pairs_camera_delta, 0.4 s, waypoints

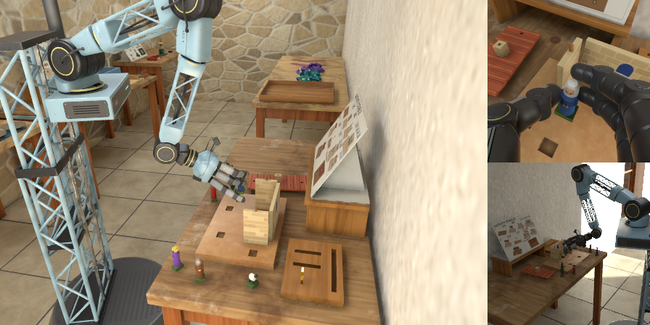R -17 57 1286, 86 38 35, 20 40 -90, 16, tips 0 -20 175, 30 11 176, 0 19 179, -30 95 176. Camera 789, -2 -90 -45

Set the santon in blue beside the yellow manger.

position x=+15 y=+63 z=+26 rotation rx=-0.1 ry=+0.4 rz=+0.3 grip=-15 thumb thumb_x=+0 thumb_y=+8 thumb_z=-3 index index_x=+0 index_y=+1 index_z=+0 middle middle_x=+0 middle_y=-12 middle_z=-4 ring ring_x=+0 ring_y=+0 ring_z=+0
